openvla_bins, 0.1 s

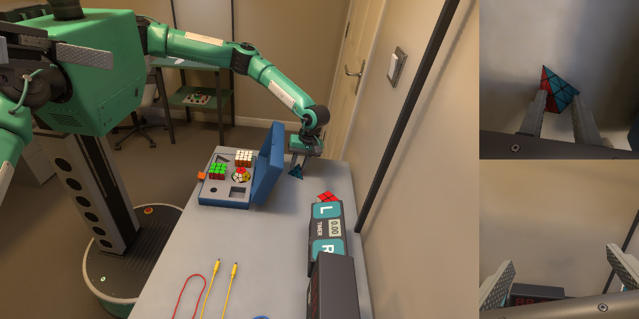R -182 -104 265, 95 23 -20, -26 27 -93, 110. L 215 26 977, -13 78 62, -99 -16 0, 30. Base. Camera 660, -1 -79 -61

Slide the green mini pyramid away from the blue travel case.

128 128 128 128 128 128 255 128 128 129 128 129 129 65 128 128 128
